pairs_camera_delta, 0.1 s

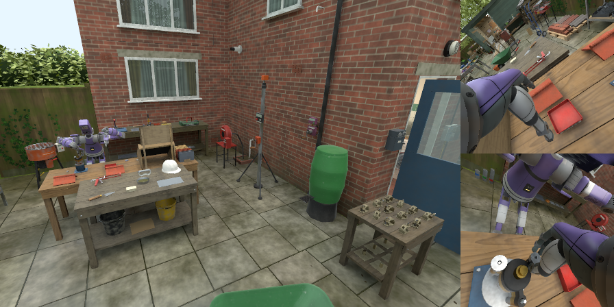R -2095 32 3152, -1 94 34, 14 -33 93, 27, tips 16 26 124, 24 67 126, 6 68 125, -10 43 56. L -1789 -126 3239, -1 94 34, -41 -31 86, 72, tips 15 12 123, 15 -106 124, 6 -44 74, -10 -40 66. Base. Camera 2097, 1 -94 -34

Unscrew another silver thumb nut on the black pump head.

R: position x=-1 y=-1 z=+0 rotation rx=-0.3 ry=+27.0 rz=+9.7 grip=+1 thumb thumb_x=+0 thumb_y=+0 thumb_z=+0 index index_x=+0 index_y=+2 index_z=+0 ring ring_x=+0 ring_y=-1 ring_z=+4 | L: position x=+0 y=+0 z=+0 thumb thumb_x=+0 thumb_y=+0 thumb_z=+0 index index_x=+0 index_y=+0 index_z=+0 middle middle_x=+0 middle_y=+0 middle_z=+0 ring ring_x=+0 ring_y=+0 ring_z=+0 | base forward=+0 left=+0 turn_left=+0.0
